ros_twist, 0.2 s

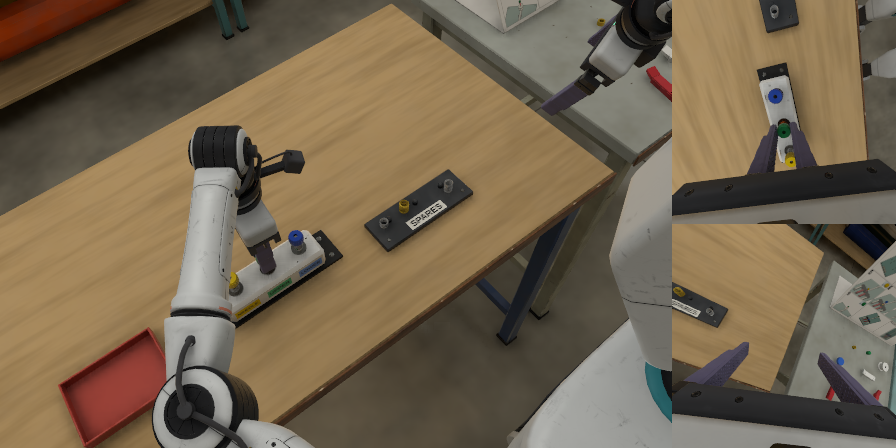R 466 -388 202, 44 -15 -88, 20 -94 27, 128. L 582 167 92, 0 0 -100, -99 12 0, 24. Base. Camera 126 288 860, 47 -27 -84, -61 -79 -9

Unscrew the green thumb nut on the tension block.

right_twist: {linear: {x: 0.000, y: 0.000, z: 0.000}, angular: {x: 0.00, y: 0.00, z: 0.00}}
right_gripper: {position: 0.128}
left_twist: {linear: {x: 0.000, y: 0.000, z: 0.000}, angular: {x: 0.00, y: 0.00, z: 2.03}}
left_gripper: {position: 0.000}
cmd_vel: {linear: {x: 0.000, y: 0.000}, angular: {z: 0.00}}
